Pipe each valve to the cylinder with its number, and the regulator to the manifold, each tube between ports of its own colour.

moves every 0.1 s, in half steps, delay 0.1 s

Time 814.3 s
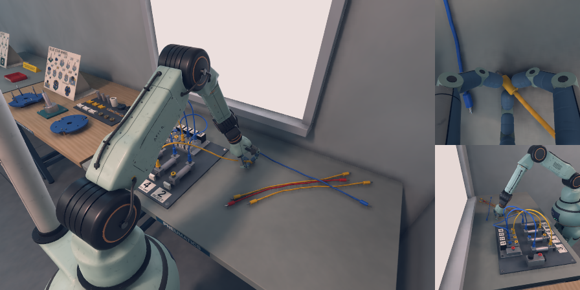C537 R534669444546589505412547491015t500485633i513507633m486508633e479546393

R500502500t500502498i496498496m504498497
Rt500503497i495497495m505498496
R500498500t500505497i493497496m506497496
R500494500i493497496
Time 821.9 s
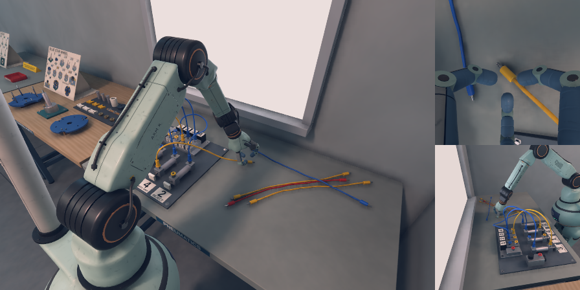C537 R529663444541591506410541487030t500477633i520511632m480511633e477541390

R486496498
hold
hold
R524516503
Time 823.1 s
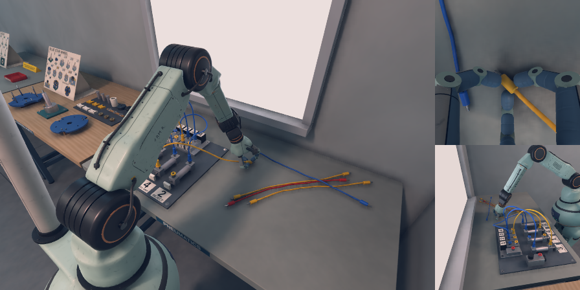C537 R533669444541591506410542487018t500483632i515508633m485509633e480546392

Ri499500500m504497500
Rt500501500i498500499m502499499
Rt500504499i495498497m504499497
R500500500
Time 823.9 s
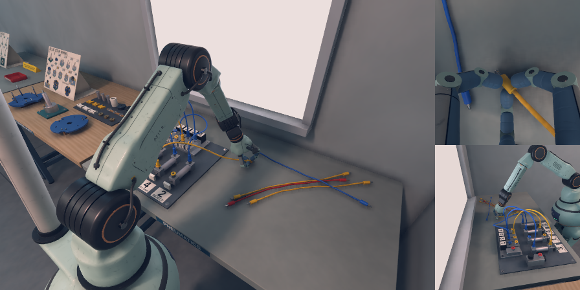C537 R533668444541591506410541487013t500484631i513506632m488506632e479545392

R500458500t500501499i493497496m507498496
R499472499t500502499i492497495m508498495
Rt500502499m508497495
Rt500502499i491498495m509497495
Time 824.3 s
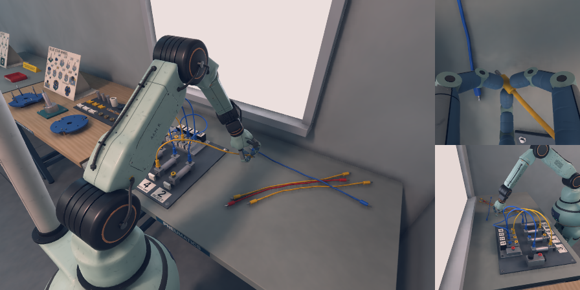C537 R533661444541591506410541487011t500485630i512505632m488506632e478540389

Rt500501500i493499496m507498496
R500500500m507499496
hold
Rm508499495
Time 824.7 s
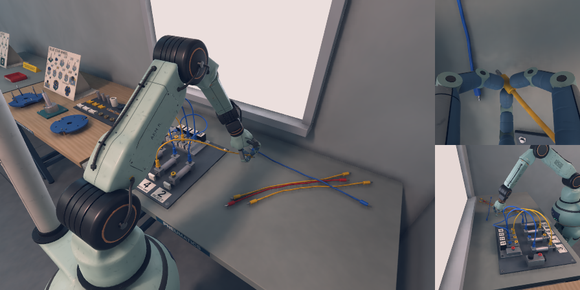C537 R533661444541591506410541487011t500486630i512505632m488505632e478540389

R490486507508506497500
R475466518521514495500
R467454521528518496500t500499500i492499495
R464454521531520499500
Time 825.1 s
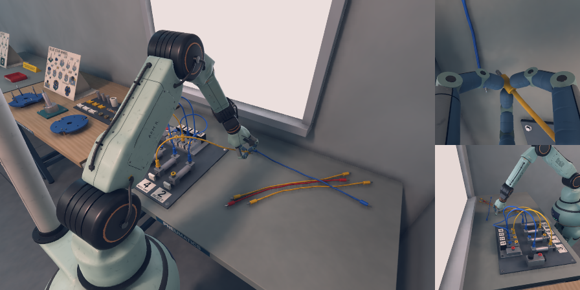C537 R530656447544589512410544498011t500486630i512505632m488505632e475537388

R467458521531520502500m508499495
R470458521531518505500
R468458519531518508500
R467456518530518509500
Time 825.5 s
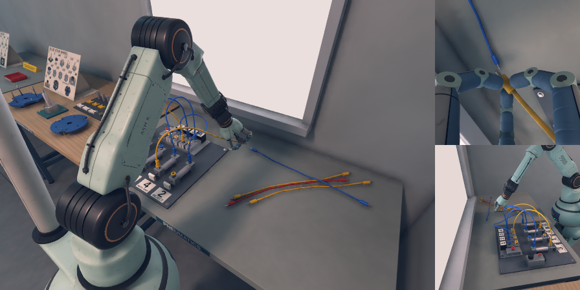C537 R522646452545585527411540521011t500485630i512505631m488505631e469529383

R468456519530518512500
R468458519530516515500
R468460517529516516500
R467456515527516518500t500500501
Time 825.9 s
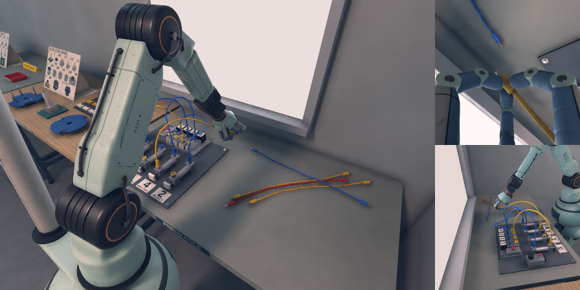C537 R515637456542582540412525540011t500485630i512505631m488505632e465523377

R465456514525516520500
R464458512523516522500
R458464510523516525500i491500495
R451470509522514526500
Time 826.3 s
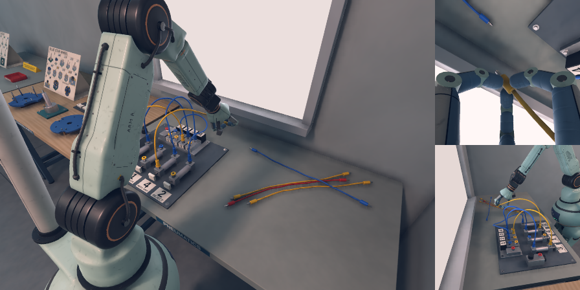C537 R507627459535579551416502554012t500485631i512505631m488505632e461518371

R445478509521514528500m509500495
R444486507518512528500
R439494506515512531500
R439498506514512532500
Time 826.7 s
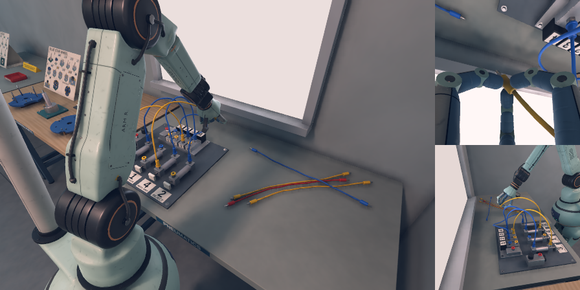C537 R495622461524577559424477561012t500485631i512506631m488506632e458514366

R441502505511512532500
R441506505507512534500
R439512503505510535500
R442518503503510535500
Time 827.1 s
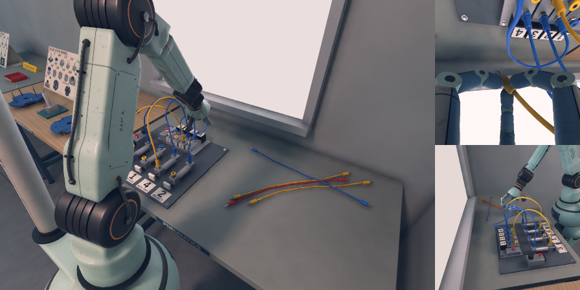C537 R481623463511577563439455565012t500485631i512506632m488506632e455513365

R448526503501512534500
R458532504498514531500
R468534502495514528500
R476532502495512526500
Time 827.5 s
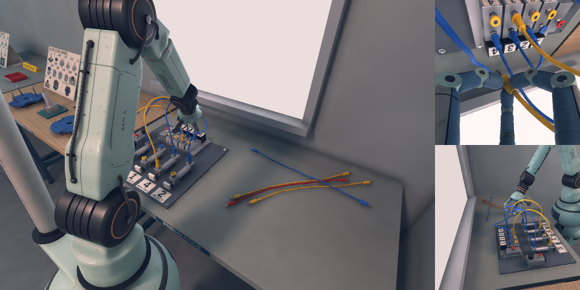C537 R470629464498578563458442570012t500485631i512506632m488506632e455515368

R484532502495510523500
R490530502494510519500m509499494
R492530500492508517500t500504499i492497496m508496496
R492534500492506514500
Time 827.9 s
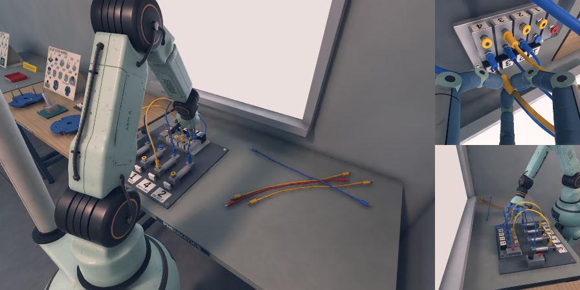C537 R466636464491580559474440576012t500485631i512506632m488506632e457518373

R493540502493504510500
R493544502492502506500i491497495m509496495
R494534500t500502499
Ri490497495m510497495
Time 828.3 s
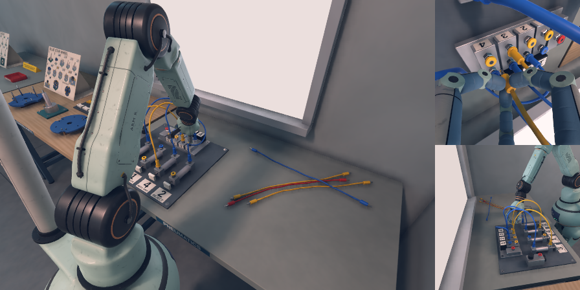C537 R465644464487583555480444580009t500488630i512504632m488504632e459522379

hold
Rt500502499
hold
hold
Rm511497494
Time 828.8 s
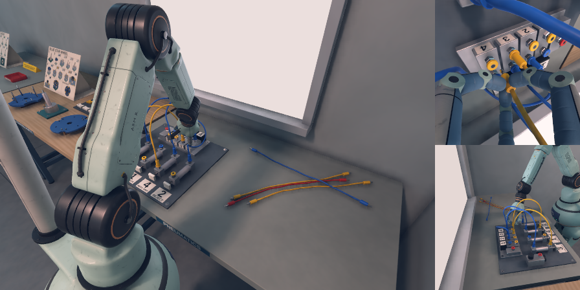C537 R464645464487583555480444580008t500489630i512504633m488504633e459523380

hold
Ri489497494
hold
Rt500502500
hold
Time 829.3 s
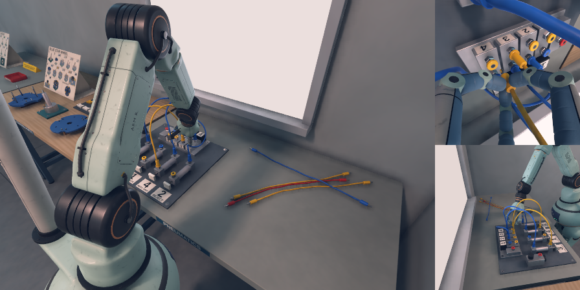C537 R464645464487583555480444580008t500489630i512504633m488504633e459523380

hold
R501504499493498499500
R503506497486500498500t500502499
R503508500483500498500
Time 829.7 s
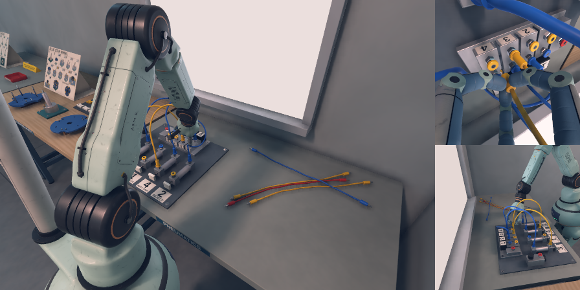C537 R465646464487584553479445581008t500490630i512504633m488504634e459523381

R506506500484500496500
R504504498490500496500
hold
hold
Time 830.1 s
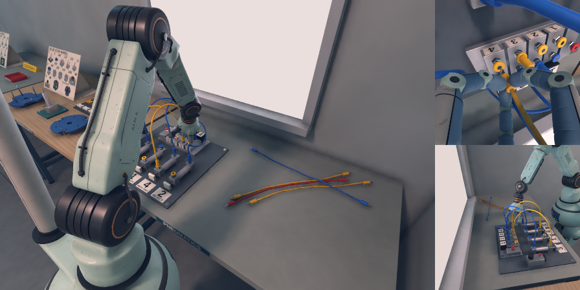C537 R466647463489589544478455586008t500490630i512504633m488504634e458524382

hold
R503502500
R504504501
R503506500
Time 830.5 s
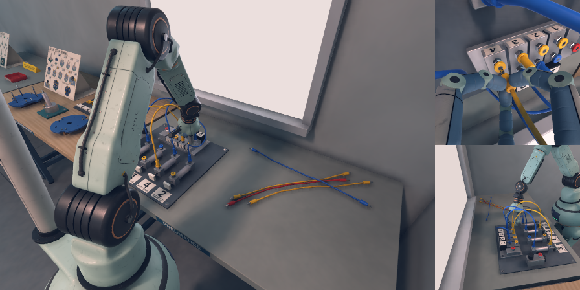C537 R466647463489589544478455586008t500490630i512504633m488504634e459525382

R501506499
R500508500
R500508500
hold
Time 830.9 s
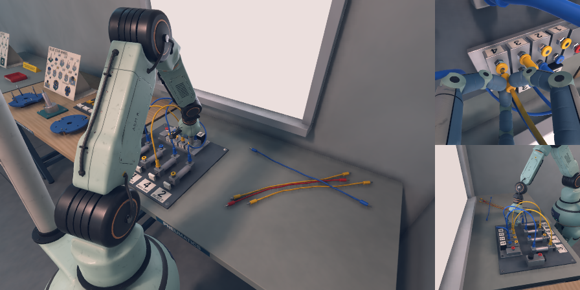C537 R466649463489589544478455587008t500490630i512504633m488504634e459525383

hold
hold
R500504500t500503498i487496492m513496491
R500508500
R500510500
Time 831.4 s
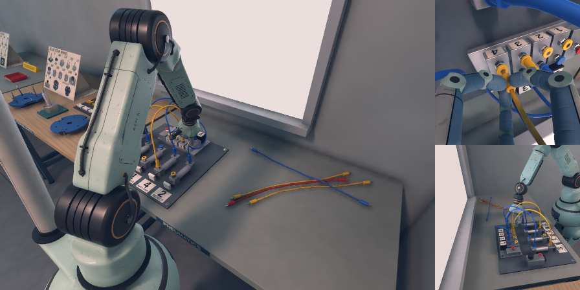C537 R466650463489589544478455586008t500490630i512504633m488504634e459526383

R500512500t500504498i486495491m515495490
Rt500505497i484494489m516494489
Rt500506497i483493488m517493488
hold
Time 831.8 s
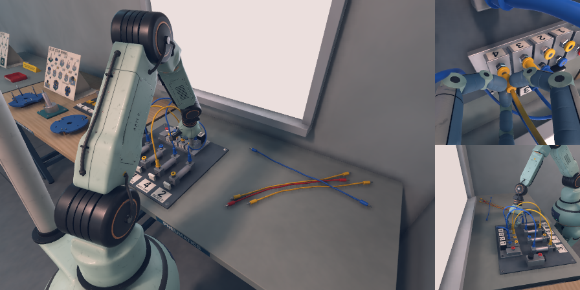C537 R466651463489589544478455586007t500490630i512504633m488504634e459527384

hold
Rt500504497i485494489m515494489
Rt500499500i493498494m508498494
Rt500492502i501503498m499504498
Rt500490503i505505499m495506499
Rt500490503i505506500m495506500
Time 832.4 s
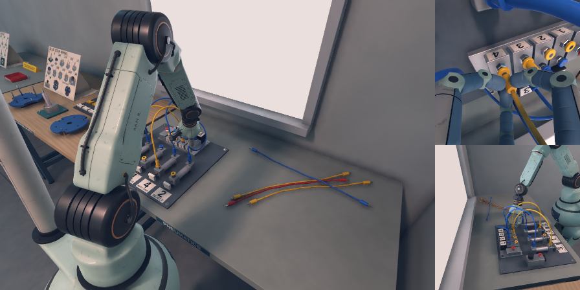C537 R466651463489589544478455587012t500486631i513506632m487506633e459527384

Rt500493502i505505501m495504500
Ri502501501m498501500
hold
R497490503t500506500i496497500m504497500
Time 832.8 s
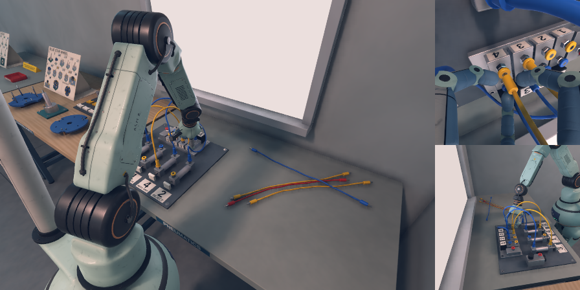C537 R466651463489589544478455587026t500478633i518510633m482510633e459527384

R495470506497500500500t500507499
R493466507493500499500i495497500m504498500
R496480504487500496500t500504500i495498500m504498500
R501496501487502496500t500504500i495498500m504498500
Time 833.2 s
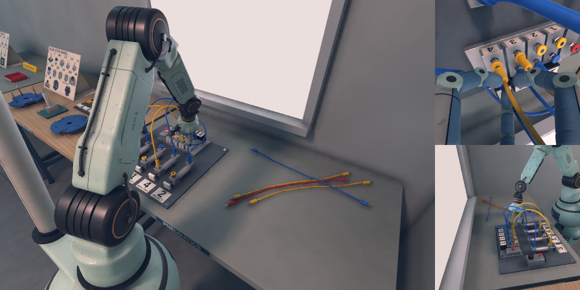C537 R465646464489591540477458588015t500485633i513508633m486508633e458525383

Rt500504500i495497500m504497500
R500502500t500505500i495497500m505497500
R500502500t500505500i495497500m505497500
Rt500505500i495497500m505497500
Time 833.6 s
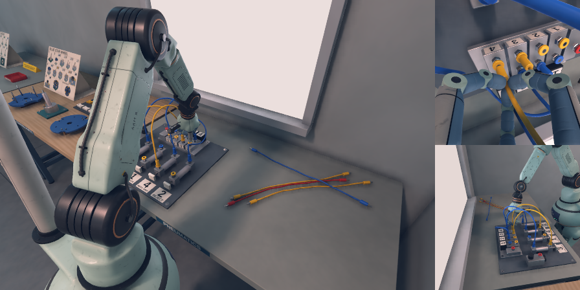C537 R465646464491593536478463590004t500490633i508505633m491506633e457525383

R501504501i494496499m500499499
R501510501t500504497i495497496m505497497
R501514501t500508494i490494492m510494493
R501516501t500511492i487491488m515491489
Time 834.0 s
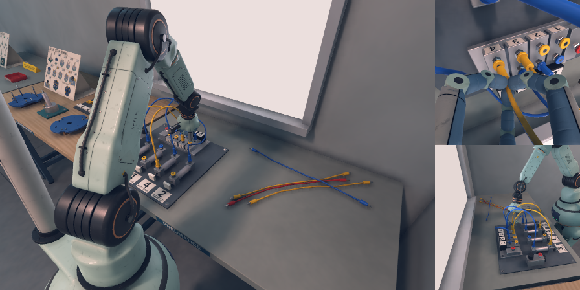C537 R465647464491593536478462590003t500491634i506505634m490506633e457525383

R500518503t500511492i486491488m515491489
R499520501
R499520501
R500522503
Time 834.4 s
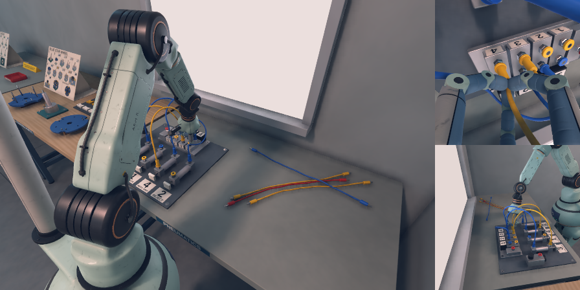C537 R466649464491593537478462590001t500492632i506505632m491506632e458526385

R500526503t500510494
R499526504i486490490
Ri486490491m514491492
hold
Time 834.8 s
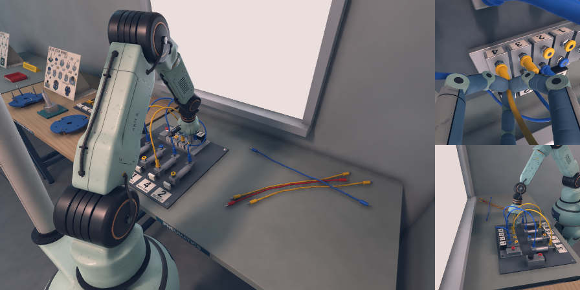C537 R466649464491593537478462590001t500493630i506506631m492506630e458527385

R500524506
hold
R500516503t500507497i489491493m511492494
R501502501t500498500i499497498m502497499
R503488494500500500500t500487502i510503501m492503501
R508478480504502498500t500485501i513506501m489505502
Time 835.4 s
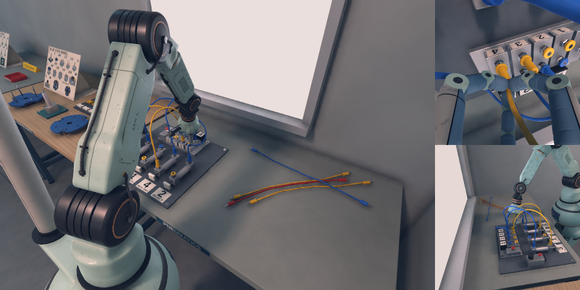C537 R466648464491593536478463590003t500491631i507505631m491506631e458526385

R515464467507504498500t500486501i513507501m488506502
R520450464506506497500i507504501m494504501
R526444464508510497500m498501500
R533442465515516495500t500500501
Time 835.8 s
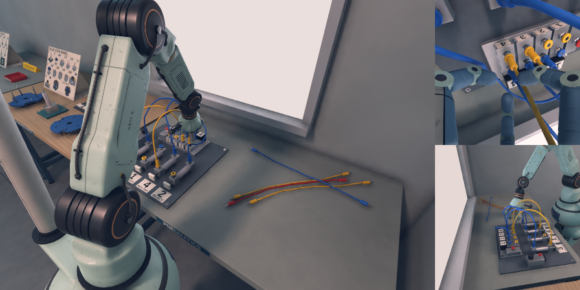C537 R469639457494591541480459589031t500476632i520512633m480512633e457520377

R539450468518522490500t500501500
R541466468517526485500t500502500
R547478467515528484500
R551486466514530483500
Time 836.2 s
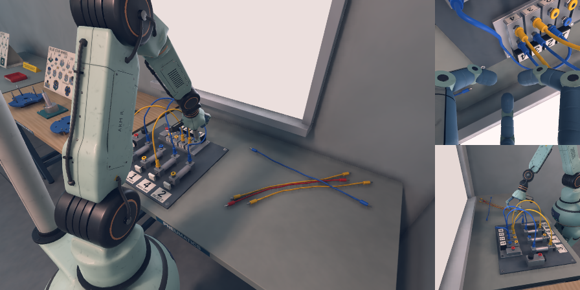C537 R479629450510585552492449585031t500477632i520512633m480511633e455512364

R553494464512530481500
R554498463509530478500
R553502467505530477500
R551506469499528475500
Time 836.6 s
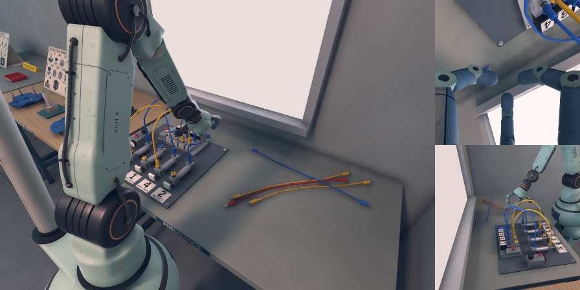C537 R491627443534577554502442581030t500477632i520512633m480511633e454510359

R547508470492528476500
R546510472485528478500
R542514476482528481500
R538514478481528482500
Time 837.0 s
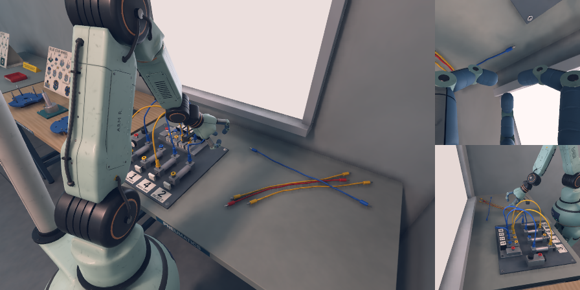C537 R502629436556573539510447584030t500477632i520512633m480511633e454512363

R536514479478528485500
R535516481477528489500
R533516482476528494500
R533516482476530497500
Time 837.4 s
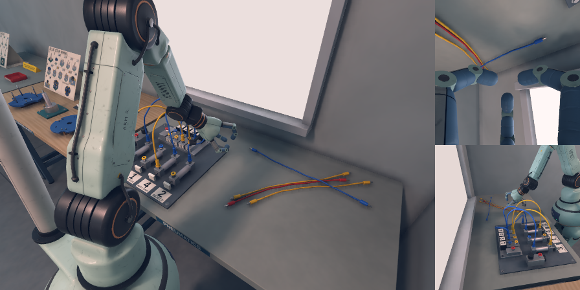C537 R511632430569571514524460588030t500477632i520512633m480511633e455516371

R532516483477530501500
R531518485479532505500
R529518484482532508500
R529518484482532510500
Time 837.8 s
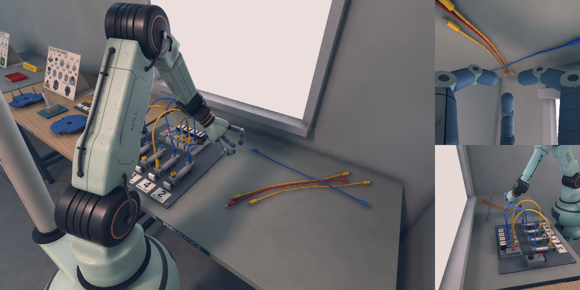C537 R517636426567573485545475586030t500477632i520512633m480511633e459523380

R529516486485530513500
R529516486488530516500
R528516485489530520500
R528516485492528523500
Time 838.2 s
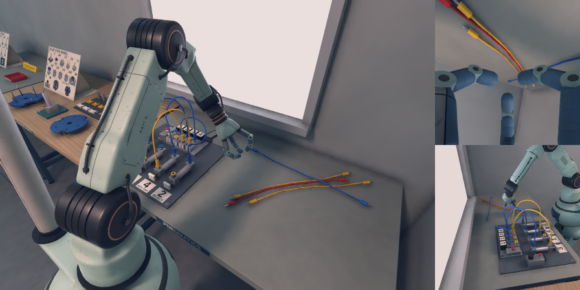C537 R523640422552577463566491575030t500477632i520512633m480511633e466531386

R526514486495526523500
R528514485495528526500
R528516485497526527500
R525516485501524528500
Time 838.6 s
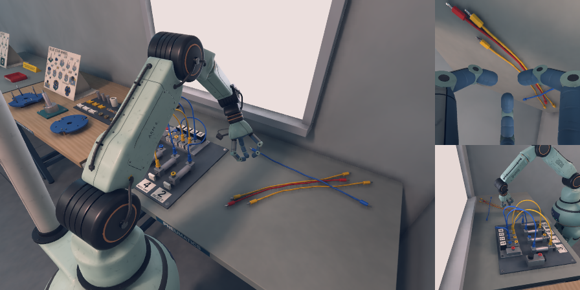C537 R528643419528583451580508559030t500477632i520512633m480511633e475538389

R525514485504522528500
R526512484505522530500
R524514484508520529500
R522514485509518528500
